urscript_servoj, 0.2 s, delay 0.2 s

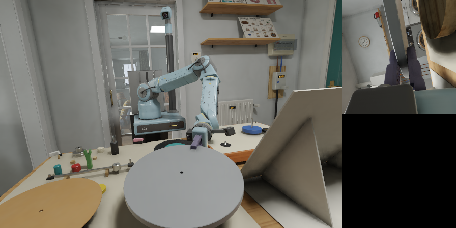R joints -49 70 -43 97 -117 46 -107, 715 77 108, 82 -57 -11, -10 6 -99, 12. Torso joints 591. Base. Camera 1112 -64 287, -96 19 -19, 20 98 -5
servoj([-0.8479, 1.2273, -0.7563, 1.6952, -2.0423, 0.8087, -1.8633])
rq_move(213)
set_torso([0.591])
set_base([0.000, 0.000, 0.0000])

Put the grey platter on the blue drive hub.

servoj([-0.9791, 1.1667, -0.8394, 1.8138, -2.1284, 0.8879, -1.8177])
rq_move(255)
